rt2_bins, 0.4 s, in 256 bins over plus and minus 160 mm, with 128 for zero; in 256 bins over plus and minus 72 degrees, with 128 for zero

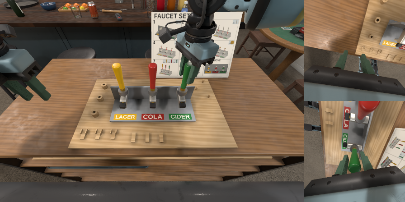R 495 -113 184, 0 0 -100, 92 39 0, 36. L 404 316 192, 0 0 -100, 0 -100 0, 40. Base. Head 0 51. Camera 184 0 439, 63 0 -78, 0 -100 0

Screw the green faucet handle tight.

0 128 128 128 128 128 218 171 128 128 128 128 128 128 163 128 128 128 128 128
